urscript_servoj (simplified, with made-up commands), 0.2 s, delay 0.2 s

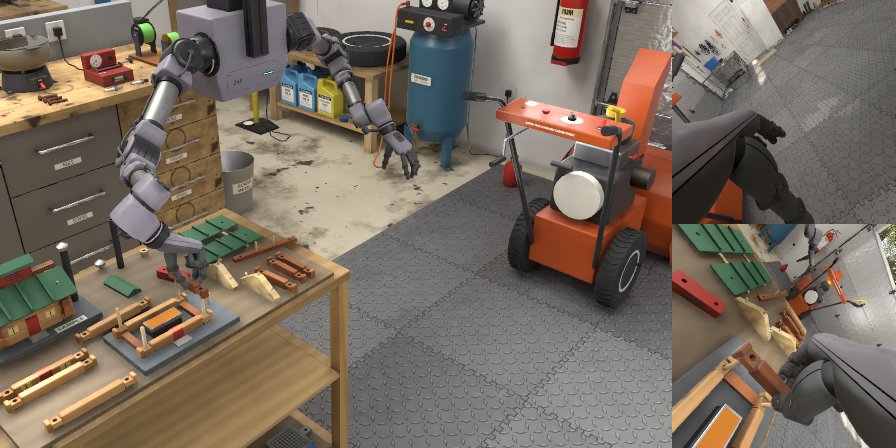R joints 33 50 61 79 -99 -113, 497 -577 864, 32 -6 -95, -2 100 -7, 12, tips 15 33 123, 22 61 125, 5 60 125, -12 43 56, -28 40 50. L joints -48 57 117 8 -30 50, 303 443 739, 0 0 -100, -100 0 0, 96, tips 15 12 123, 26 -105 124, 5 -106 125, -16 -106 122, -40 -102 103. Torso joints 404. Base. Camera 1642 -1295 1755, -60 63 -49, 73 68 -1
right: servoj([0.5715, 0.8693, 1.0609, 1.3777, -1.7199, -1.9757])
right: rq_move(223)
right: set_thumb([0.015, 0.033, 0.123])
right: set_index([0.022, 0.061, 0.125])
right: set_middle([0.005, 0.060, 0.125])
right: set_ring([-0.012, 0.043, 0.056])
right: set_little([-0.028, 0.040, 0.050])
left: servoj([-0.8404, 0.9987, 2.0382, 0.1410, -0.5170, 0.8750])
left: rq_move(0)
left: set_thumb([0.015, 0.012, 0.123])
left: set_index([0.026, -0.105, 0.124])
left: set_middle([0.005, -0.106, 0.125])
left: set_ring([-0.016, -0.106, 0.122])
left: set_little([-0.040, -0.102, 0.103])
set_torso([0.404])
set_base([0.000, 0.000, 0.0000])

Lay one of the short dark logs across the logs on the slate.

right: servoj([0.5844, 0.8484, 1.0414, 1.3311, -1.7320, -1.9866])
right: rq_move(255)
right: set_thumb([0.019, 0.059, 0.113])
right: set_index([0.021, 0.045, 0.120])
right: set_middle([0.005, 0.049, 0.119])
right: set_little([-0.027, 0.039, 0.051])
set_base([0.000, 0.000, -0.0001])
